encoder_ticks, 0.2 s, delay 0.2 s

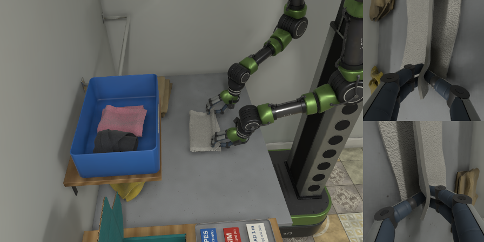R joints -35 -13 89 -3 -68 34, 424 -51 27, 74 5 -67, 67 0 74, 0, tips 0 -5 142, 12 8 145, -12 8 145. L joints -1 -19 93 13 -67 -14, 426 155 29, 71 -28 -64, -67 0 -74, 0, tips 0 6 146, 12 -5 147, -12 -4 147. Torso joints 722. Base. Camera 574 1041 1001, -1 -73 -68, -100 4 -3
1648,1900,3058,2012,1275,2433,0,0,-5,142,12,8,145,-12,8,145,2035,1833,3103,2198,1283,1885,0,0,6,146,12,-5,147,-12,-4,147,722,0,0,2048

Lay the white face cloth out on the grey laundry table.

1646,1897,3060,2012,1274,2436,0,0,10,134,12,-5,138,-12,-5,139,2023,1823,3108,2190,1292,1905,0,0,-20,130,12,16,136,-12,16,136,722,0,0,2048
